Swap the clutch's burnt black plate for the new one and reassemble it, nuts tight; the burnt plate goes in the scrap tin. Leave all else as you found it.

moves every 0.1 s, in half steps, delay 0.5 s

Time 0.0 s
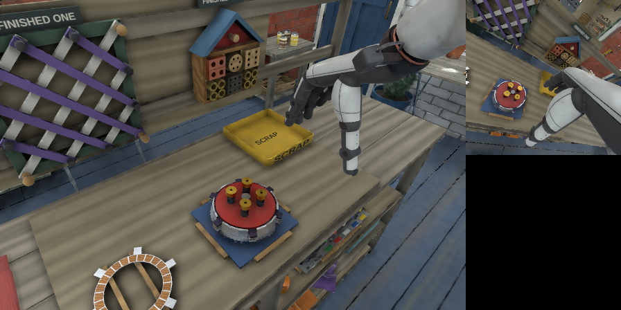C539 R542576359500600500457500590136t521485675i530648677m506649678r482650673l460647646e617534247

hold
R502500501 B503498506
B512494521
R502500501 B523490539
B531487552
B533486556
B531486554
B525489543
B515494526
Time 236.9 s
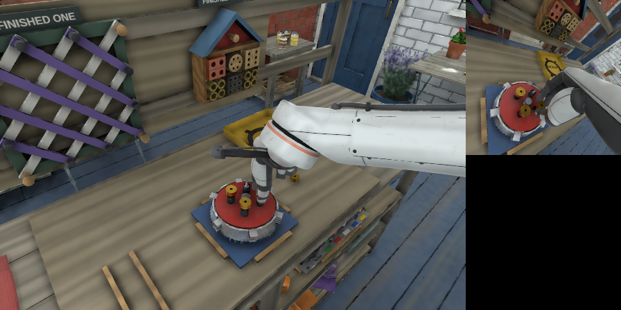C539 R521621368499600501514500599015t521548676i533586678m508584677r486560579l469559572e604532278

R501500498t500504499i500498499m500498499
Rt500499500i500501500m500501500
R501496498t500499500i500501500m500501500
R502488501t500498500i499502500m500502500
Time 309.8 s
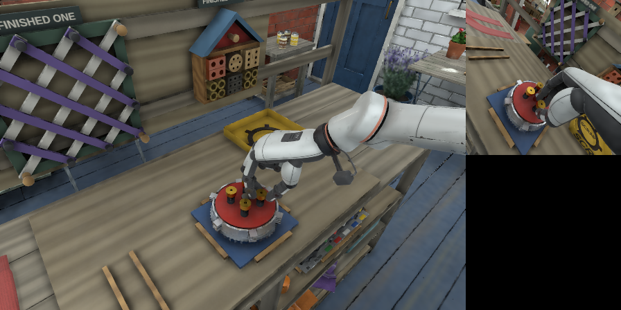C539 R522623369486599506410485542017t520547676i535587678m508583677r486558583l469559575e608533269

R485470503498472496500m500504500r500497505l501497505
R473482504498460493500t501499500r500498504l501498505
R464492506496450492500r500500503l501498504
R458498507498446490500r500501502l500500503
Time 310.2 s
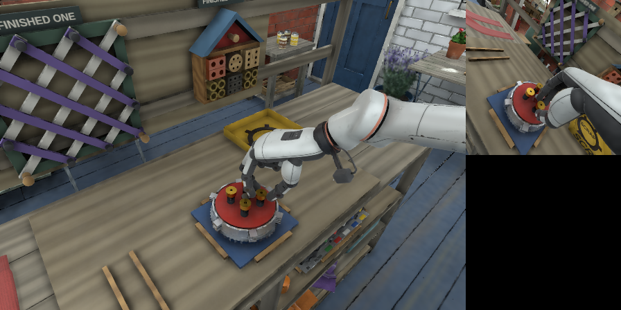C539 R521621369486599505410486541023t520544676i535589678m509587677r486558584l469559575e608533269

R456500505499446492500r500501502l500500503
R458500504499448492500r499501502
R461502504499450492500r499501502
R463508501501454493500
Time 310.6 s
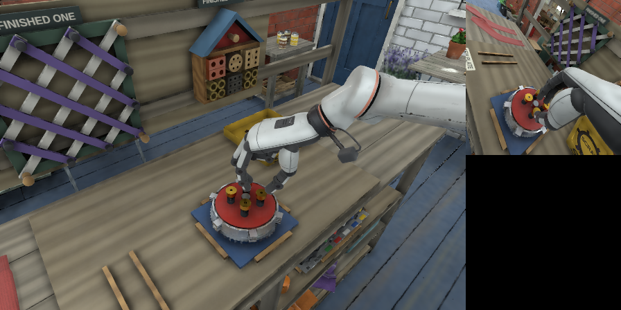C539 R518616369489599502403489522031t522540676i534592678m509592677r486555589l470556580e604532276

R473516501501466496500
R484520500500480497500
R496520499
R500516500499498502500
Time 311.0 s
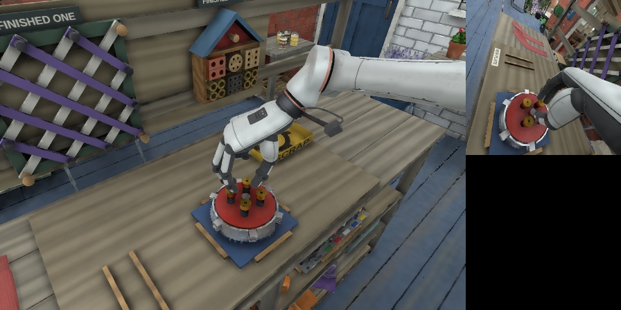C539 R509615370496600499402496482030t522540676i534592678m509592677r486556592l470555584e594534294

R501510498
R503506500
hold
hold
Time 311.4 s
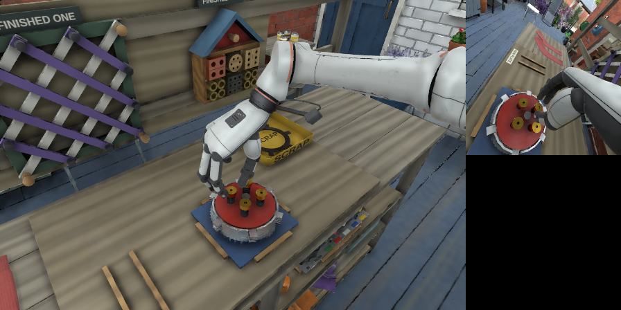C539 R503619371502600500410501456030t522540676i534592678m509592677r486557593l470555585e585539306

R501498498
hold
hold
Rt500504501i500494500m500496501
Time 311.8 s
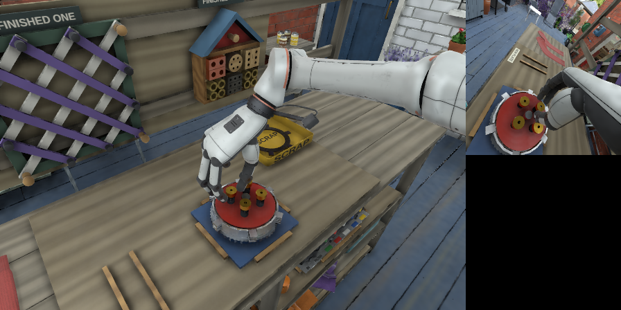C539 R503622371501600499411500455030t522540676i534592678m509592677r486557593l470555585e585539306

R503500500
Rt500505500i500494500m500495500
R503500500500502500500t500502500i500494500m500494500
R501498498500514500500i500494500m500494500
R501498498500532500500t500502499i499498499m500499499
R504500498503550500500t501516495i498494497m499495496r500500498l501500498
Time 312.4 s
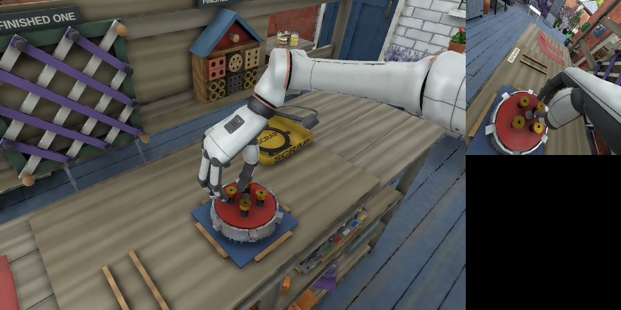C539 R503622371501600499410500456024t522543677i534587678m509589678r486557593l470555585e585539306

R504498498503562500500t503530490i497488495m499489494r500500496l501501496
R503496497502566501500t505538485i497483493m499484492r500500496
R501496498502566501500t508536486m499484493r500500496l501501496
R501496498504562501500r500501496l501501497
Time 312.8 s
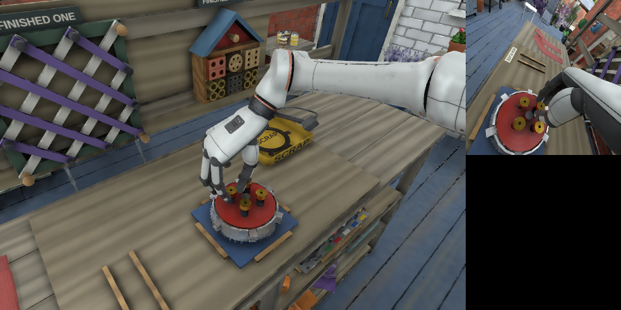C539 R503622371501600498406501466019t521543677i534583679m509585679r486557593l470555585e587538303

R501496498504558501500t511535486r500501496l501501497
R503496500503554500500t512535486i496485494m499483492r500501496l500501497
R503496500501548498500
R501496498501546498500t513535487i496484494r500501496l500501497
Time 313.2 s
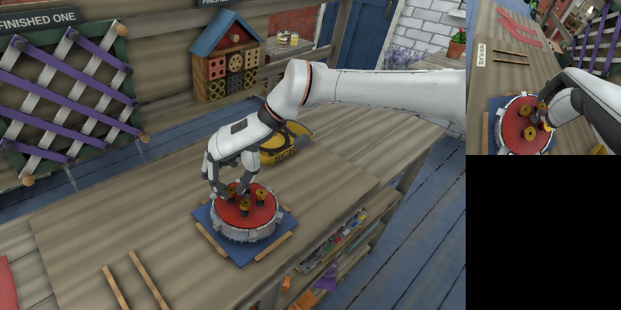C539 R503622371501600497400501508014t516548676i534581677m509585677r486557589l470556581e592534294

R501496498503546500500
R503498497503546500500m499482492r500501497l500501497
R501498498501544498500
R501498498500546497500t514534486i495483493r499502498
